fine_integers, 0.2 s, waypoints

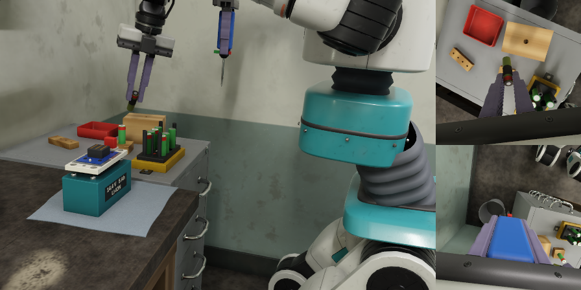R 448 -272 258, 0 0 -100, -25 97 0, 42. L 571 10 142, 23 -1 -97, -72 -67 -16, 17. Base. Camera -1 836 329, 36 -89 -29, -92 -40 7
44807,-27225,25787,-3913,31148,46,4186,57099,1026,14183,-27794,12356,-3248,1697,0,0,0

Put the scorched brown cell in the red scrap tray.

44795,-27208,25894,-3911,31148,39,3204,61024,29,13022,-29204,9937,-6534,1122,-1,-2,-2
